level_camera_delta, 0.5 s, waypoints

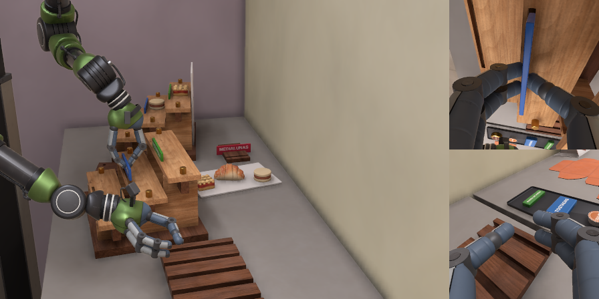R -112 610 1021, 78 26 -57, -59 0 -81, 21, tips 0 -20 145, 12 18 147, -12 19 147. L -257 581 1381, -1 97 -24, 96 8 28, 0, tips 0 10 144, 12 -7 146, -12 -7 146. Base. Camera 753, 0 37 93, 100 0 0

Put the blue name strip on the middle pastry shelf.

R500500500500500500499t500500500i500501500m500500500 L500507499496501499500t500482491i500517492m500518491 B500500500
